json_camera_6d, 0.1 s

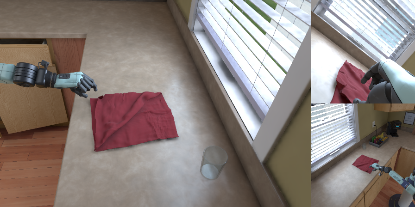R -267 -47 999, 52 58 62, 84 -49 -25, 21, tips 15 21 124, 15 72 125, 6 43 75, -10 40 66, -21 39 60. Camera 1614, 7 -76 -65
{"arm": {"position": [-0.267, -0.047, 0.999], "rotation": [-0.157, -0.649, 0.745, 0.837, -0.488, -0.249], "gripper": 0.021, "thumb": [0.015, 0.021, 0.124], "index": [0.015, 0.072, 0.125], "middle": [0.006, 0.043, 0.075], "ring": [-0.010, 0.040, 0.066], "little": [-0.021, 0.039, 0.060]}}

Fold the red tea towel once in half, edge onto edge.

{"arm": {"position": [-0.266, -0.044, 1.003], "rotation": [-0.158, -0.648, 0.746, 0.837, -0.488, -0.247], "gripper": 0.022, "thumb": [0.015, 0.021, 0.124], "index": [0.015, 0.072, 0.125], "middle": [0.006, 0.043, 0.075], "ring": [-0.009, 0.040, 0.066], "little": [-0.021, 0.039, 0.060]}}
